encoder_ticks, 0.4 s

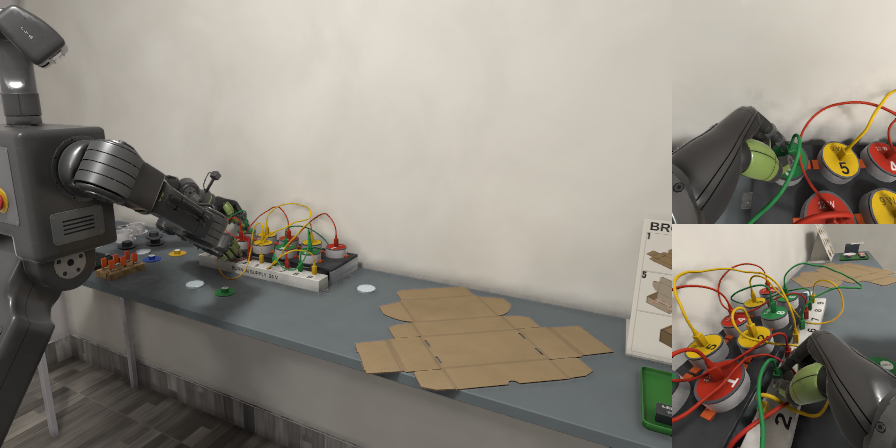R joints 56 -4 -84 64 3 -107 165, 578 -21 853, 69 -2 -72, 5 -100 8, 0, tips 16 38 124, 16 57 127, 7 45 63, -11 43 56, -22 42 51. L joints 75 19 -94 48 77 -21 65, 726 69 898, 17 -64 -75, -97 -25 -1, 0, tips 17 -37 124, 16 -58 126, 6 -45 63, -10 -43 56, -22 -42 51. Torso joints 431. Base. Camera -523 -1027 1339, 83 49 -26, 51 -86 0
2690,2006,1092,2779,2080,836,3920,0,16,38,124,16,57,127,7,45,63,-11,43,56,-22,42,51,2899,2263,983,2594,2923,1814,2787,0,17,-37,124,16,-58,126,6,-45,63,-10,-43,56,-22,-42,51,431,0,0,2048

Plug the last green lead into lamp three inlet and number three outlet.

2691,2005,1094,2783,2081,832,3918,0,16,45,121,17,48,122,7,44,69,-10,41,60,-22,40,55,2903,2264,985,2600,2917,1809,2794,0,17,-36,124,16,-58,126,6,-45,63,-11,-42,56,-22,-42,51,431,0,0,2048
